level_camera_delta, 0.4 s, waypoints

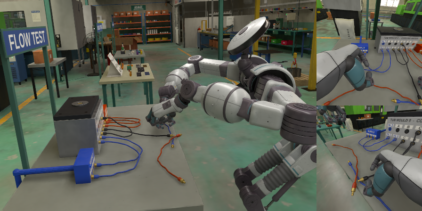R 22 618 1637, 33 83 -45, -81 0 -59, 23, tips 24 28 133, 25 89 135, 9 54 92. L -16 470 1311, -14 83 54, 96 -1 27, 9, tips 24 -37 133, 26 -80 135, 8 -54 93. Base. Camera 667, -1 28 96, 100 5 0

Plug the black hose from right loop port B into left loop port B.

R488546486501493499501t500499500i500500500m500500500 L500500500500500500501t500500500i500500500m500500500 B500500500
